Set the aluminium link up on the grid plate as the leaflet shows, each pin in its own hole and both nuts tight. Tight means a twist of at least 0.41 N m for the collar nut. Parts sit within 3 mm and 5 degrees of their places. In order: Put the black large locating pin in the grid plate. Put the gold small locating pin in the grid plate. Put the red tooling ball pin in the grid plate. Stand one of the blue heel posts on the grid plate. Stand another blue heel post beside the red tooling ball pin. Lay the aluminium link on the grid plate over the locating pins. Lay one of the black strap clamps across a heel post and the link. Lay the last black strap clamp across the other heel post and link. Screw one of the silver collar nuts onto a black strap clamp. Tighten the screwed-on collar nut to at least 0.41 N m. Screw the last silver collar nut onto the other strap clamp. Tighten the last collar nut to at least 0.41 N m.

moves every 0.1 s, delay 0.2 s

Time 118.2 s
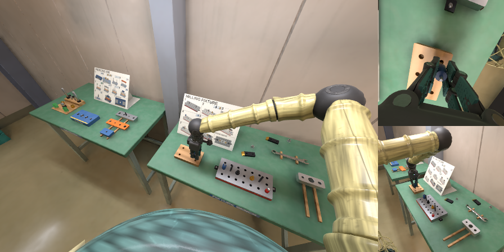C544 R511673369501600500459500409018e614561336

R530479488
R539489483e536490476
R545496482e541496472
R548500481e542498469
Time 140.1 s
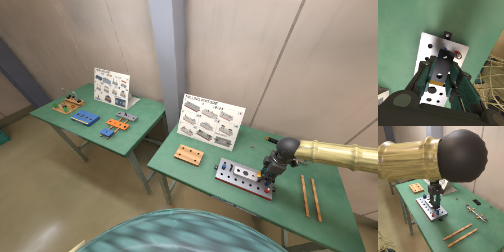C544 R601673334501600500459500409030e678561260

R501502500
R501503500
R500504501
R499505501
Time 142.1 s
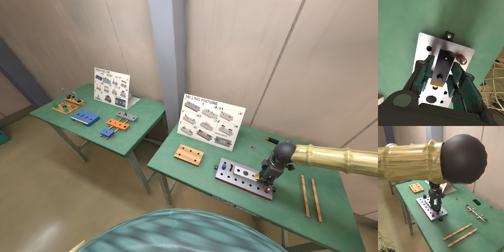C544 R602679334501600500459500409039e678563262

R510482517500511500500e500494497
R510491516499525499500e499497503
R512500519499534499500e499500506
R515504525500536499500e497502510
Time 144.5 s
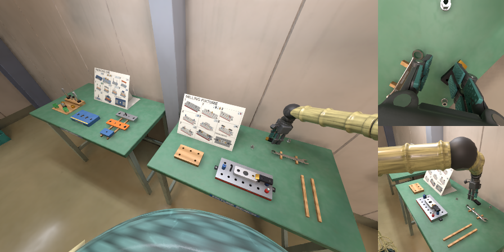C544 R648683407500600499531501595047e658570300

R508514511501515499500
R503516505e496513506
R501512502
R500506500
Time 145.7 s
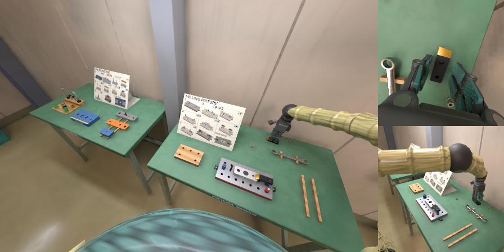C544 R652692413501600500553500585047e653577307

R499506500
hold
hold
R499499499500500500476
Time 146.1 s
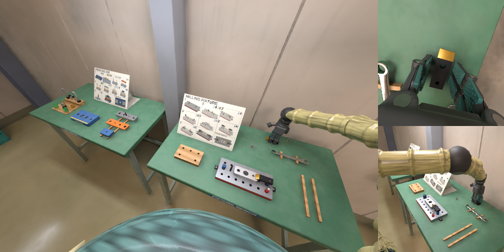C544 R652696413501600500554500584047e653579307

hold
R500500500
hold
hold
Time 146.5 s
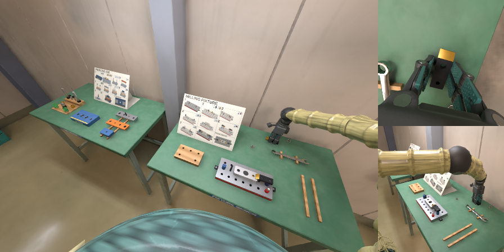C544 R652695413501600500554500584029e653579307

hold
R500500500500500500490
hold
hold
hold
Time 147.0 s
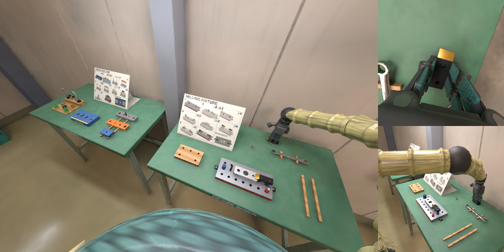C544 R652695413501600500554500584030e653579307

hold
R498492500
R497483498
R491475495e508484489
R485474491500498500500
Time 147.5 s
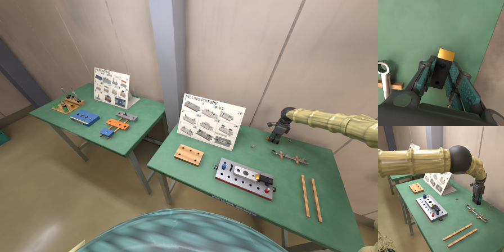C544 R651692412501600500554500584030e653576306

R484480491500488500500
R486490491500476500500
R481494488500471500500e508496490
R474493483500470500500
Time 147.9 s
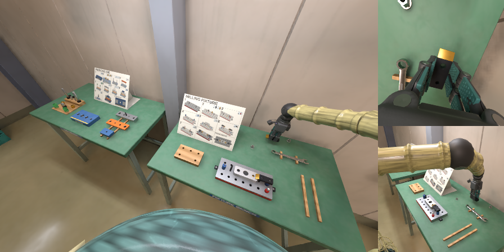C544 R646685409501600501537499593030e657570302

R469492480500469500500
R467491480500468501500e506491491
R467492480499468500500e506495491
R468493479499468500500e506496491
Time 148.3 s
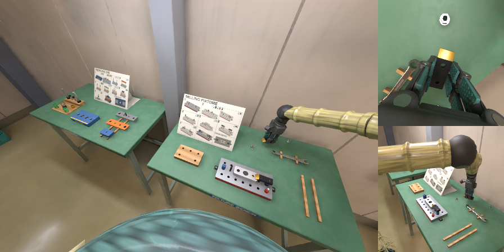C544 R633682401501600501490499599030e660567297

R468492479500468500500
R468492479500468501500
R467492479499468500500e502495496
R467492480499468500500e502495496
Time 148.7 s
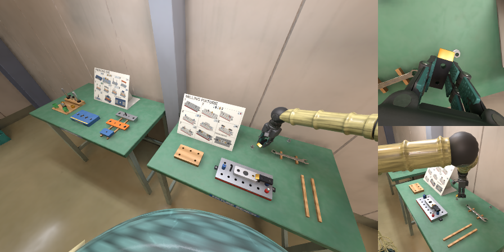C544 R619679392501600502444499583030e662564294

R468493480500468500500e500495499
R469493480500468500500e500495499
R467493479499468500500e500496499
R467492480499468500500e498496502
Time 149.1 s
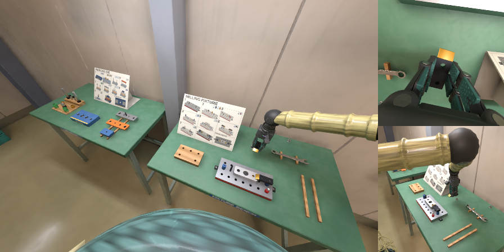C544 R605677383501600501411500546030e663562293

R467492480500468500500e497495503
R468492480500468500500e497494503
R469492479499468500500e496494504
R468492479499468500500e495493505
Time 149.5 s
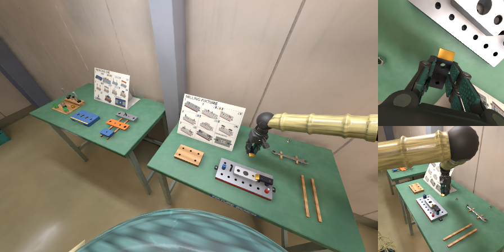C544 R590674373501600501400501492030e662560293

R468493479499469500500e495495506
R468493479500468500500
R468492480500468500500
R468492480499468500500e491494510
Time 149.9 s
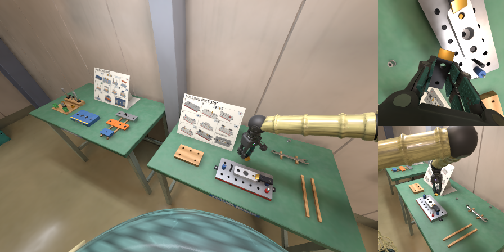C544 R577671365501600501413501451030e659557296

R469493481499469500500e491496510
R472495481499471500500e490496511
R478499485499477500500e490498511
R483504489500483500500e493501509
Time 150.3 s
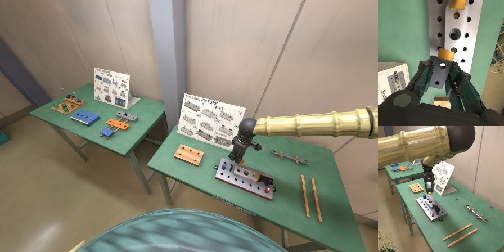C544 R564668356501600500445501417030e655554301

R490511494500491500500
R496514497
R499509499
hold
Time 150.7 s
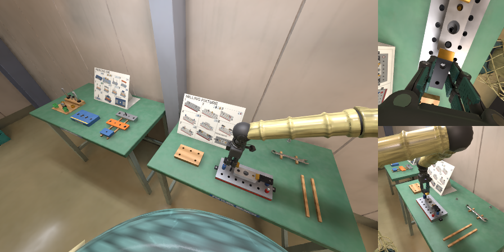C544 R559673353501600500459500409030e652555305

hold
hold
hold
R498501500500499500500
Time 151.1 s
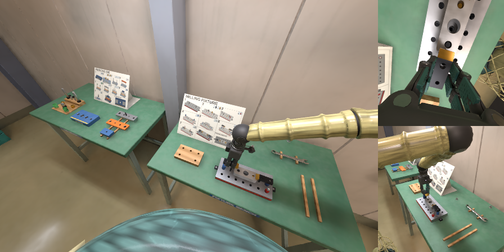C544 R559673353501600500459501409030e652556305

R497503499
R498504499500499500500
R499504499
R500505499
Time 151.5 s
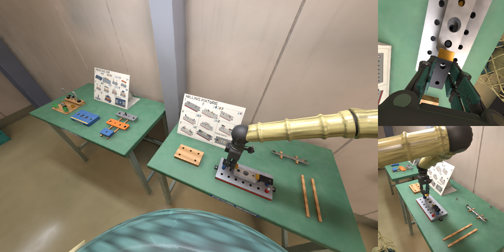C544 R559675353501600500460500408030e652556306

R500507500
R500509500e501508501
R499509500
R499508500
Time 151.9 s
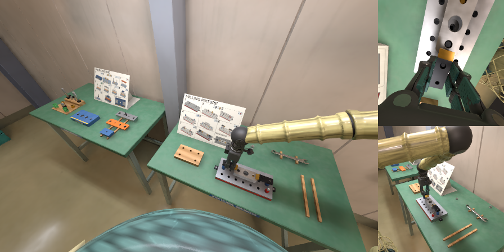C544 R559679353501600500460500408030e651559307

R499506500
R500505500
hold
hold
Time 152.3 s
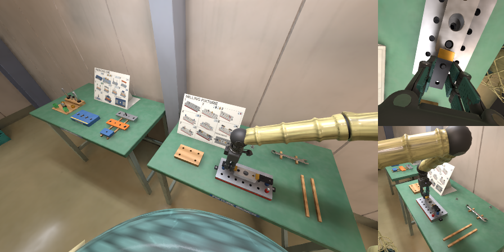C544 R559680353502600500460501408030e651560308

R500501499
R500498499
R500497499
R500497499
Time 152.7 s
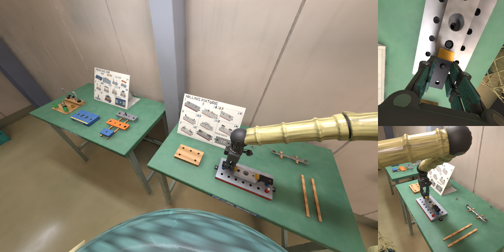C544 R559679353501600500460500408030e651559307

R500500499
R500503500
R500504500
R500505500
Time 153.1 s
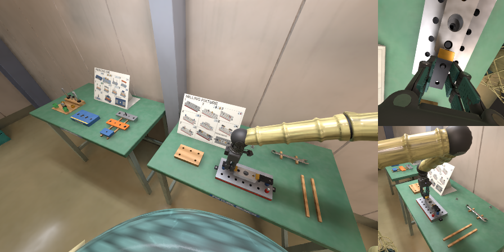C544 R559680353501600500460500408030e651559307

hold
hold
R500501501e503505498
R500498501e502503498
R500497500
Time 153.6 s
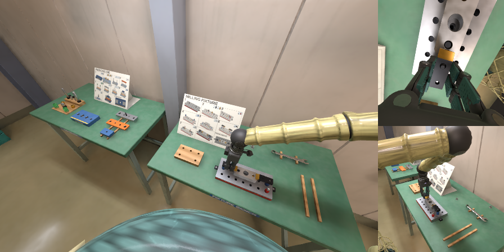C544 R559680353501600500460501408030e651560307

R499497500
R499500500
R499503500
R500504500
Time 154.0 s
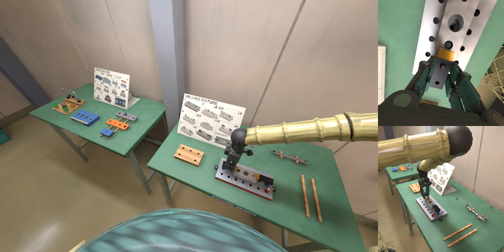C544 R559679353501600500460500408030e651560307

R500503500
R500502500
hold
hold
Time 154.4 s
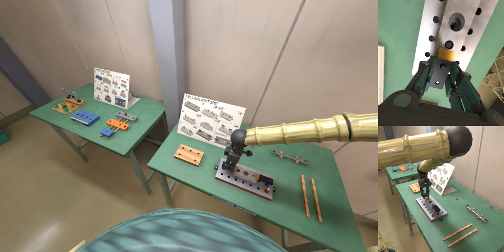C544 R559681353501600500460501408030e651560307

R500502500500500499510
R500502500500500499509
hold
hold
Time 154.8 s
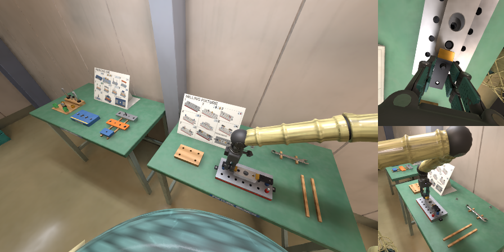C544 R559681353501600501460501408039e651560307

R499495499
R500488500
R503479503e505489492
R509472508e509486487
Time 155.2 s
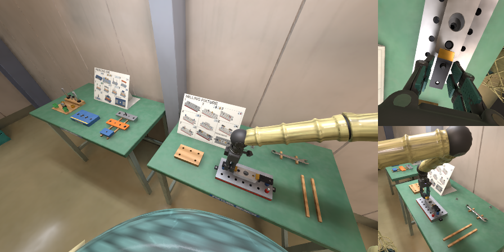C544 R559679353501600500460501408039e651559307

R514475513500493500495e507487488
R517486515500481500500e505493491
R522498520499472500500e507500492
R529506526500467500500e507505493
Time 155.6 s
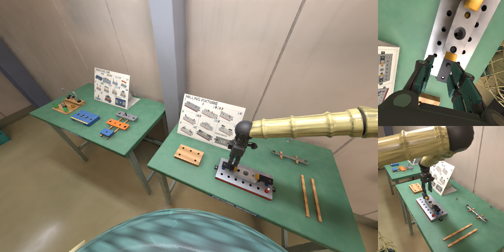C544 R565669358501600501473501404034e654554302

R535511531500465500500e507508494
R538512533500464500500e506510495
R538512534501464500500e505510496
R538512534501464500500e504512498
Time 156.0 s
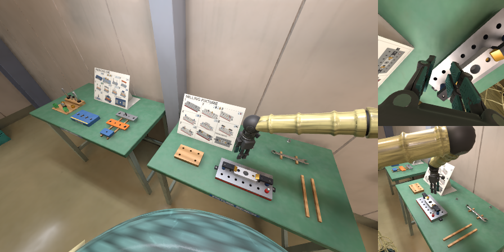C544 R579673371501600500524499403034e657557299

R538512533500463500500e502514501
R539512534501463499500e500514503
R538513534501464499500e499515504
R537511533501465500500
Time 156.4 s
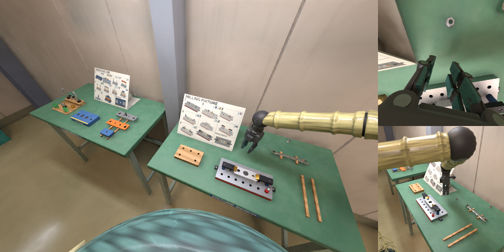C544 R597679386501600499572499430034e658563299

R531512527501470500500
R521513519501478500500
R511515511501487499500
R505516506501494499500e497512505
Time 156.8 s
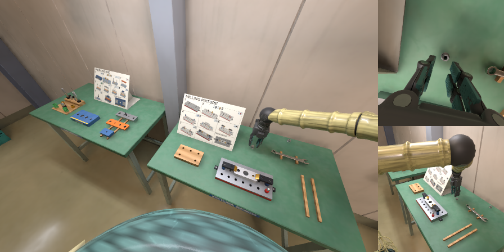C544 R610684397500600499595500468034e657569302

R501513501
R500507500
hold
hold
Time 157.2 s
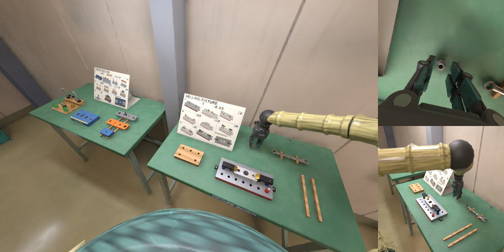C544 R612689399500600500596499473034e656572303

hold
hold
hold
R499506499500502500500
R498512498
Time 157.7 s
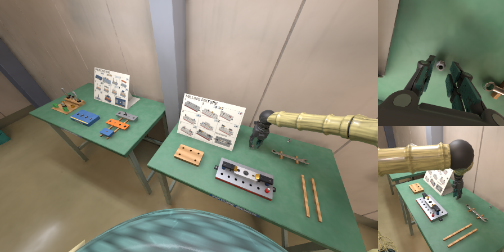C544 R612689399501600500596499473034e656572303

R498513499
R499510500500501500500
R500506499
hold
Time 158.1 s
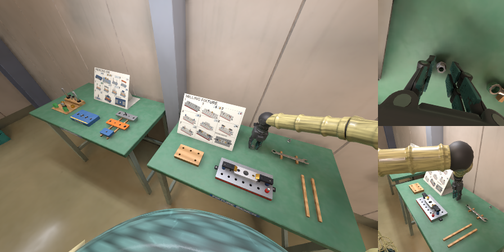C544 R611694398501600500596499471034e655574304

hold
R499499500500500500474
hold
hold
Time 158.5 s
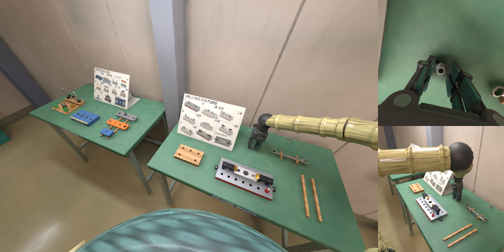C544 R612695398501600500596500470034e655574305

hold
hold
hold
R499492499
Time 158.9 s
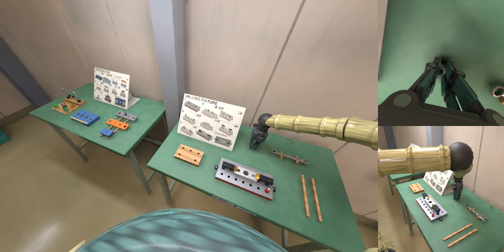C544 R611695398500600500596500470012e655574305

R499484497e504492495
R498476490500498500500e508489490
R496473481500496500500e512486484
R493476470500489500500e516484477
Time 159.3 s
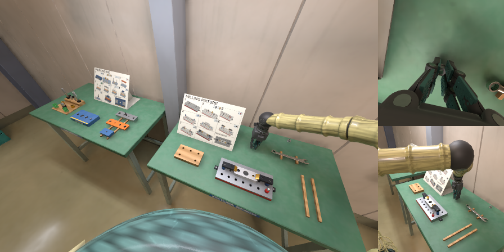C544 R611690396501600500596500472012e657572302

R491482461499482500500e517485474
R490484455499481500500e518487471
R489485452499481500500e518490470
R489486452499481500500e517491470
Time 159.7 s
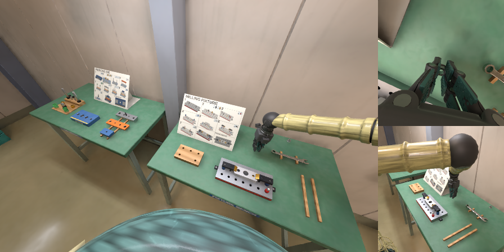C544 R608680380501600501600499493012e665565290

R489485452499482500500e516490469
R489485451499482500500e514493470
R489486451499482500500e513494470
R489486452499482500500e513495469
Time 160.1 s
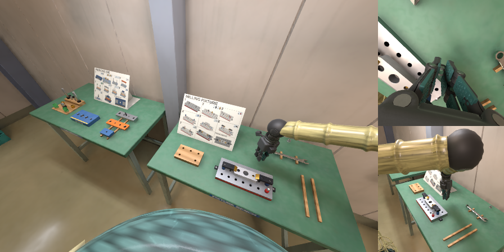C544 R603674359501600501598499521012e672561276

R489487453498482501500e511498471
R491492460498485500500e510500475
R493500470499488500500
R496509483499493500500
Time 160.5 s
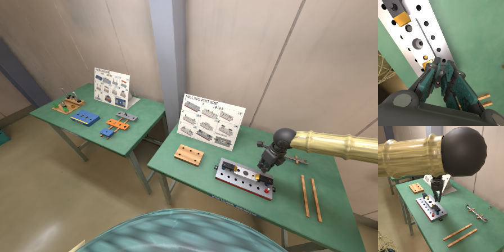C544 R599669338501600501588499547012e677560264

R498513494
R499510499
hold
R499500499
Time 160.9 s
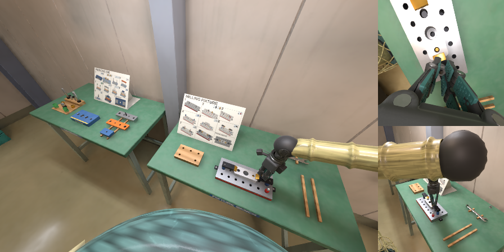C544 R598673335501600500586500551012e678561262

hold
hold
hold
R501501501
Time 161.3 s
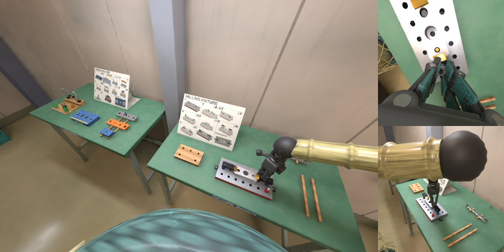C544 R598673335501600500586499551012e678561263

R503502501
R502503500
R500504500
R499505500
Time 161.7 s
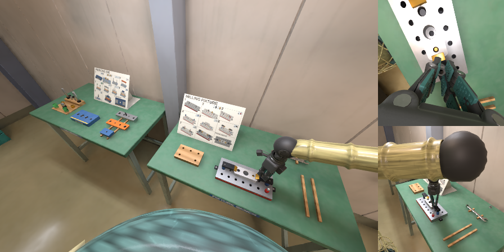C544 R599674335501600500586500551012e678561263

R499504500
R499502500
hold
hold
R499502501500513500500
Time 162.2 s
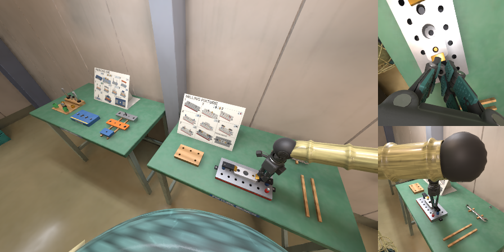C544 R599675335501600500586499551012e678562263

R499502501500527500500e502506498
R500502501500538500500
R500502501500546500500e503507496
R500502501500549500500
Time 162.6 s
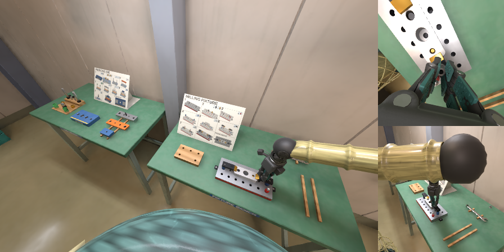C544 R599675335501600500598499518012e678563263

R500502501500550500500e502506497
R500502501500550500500
R500502501500551500500e502506497
R500502501500551500500
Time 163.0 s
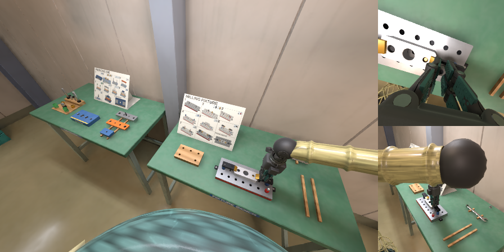C544 R599675335500600500584499446012e679565262

R500502501500550500500e502507497
R500501501500550500500
R500501501500551500500e501506498
R500501501500551500500
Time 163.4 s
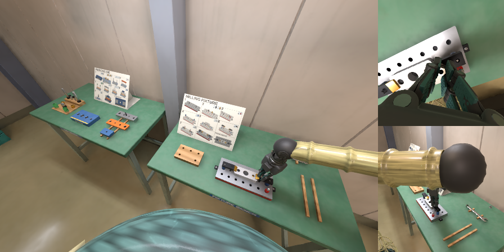C544 R599675335500600500525500403012e679568260

R501501501500550500500e500505499
R501501501499550500500e501507498
R501501501500550500500
R501501501500551500500e501504498
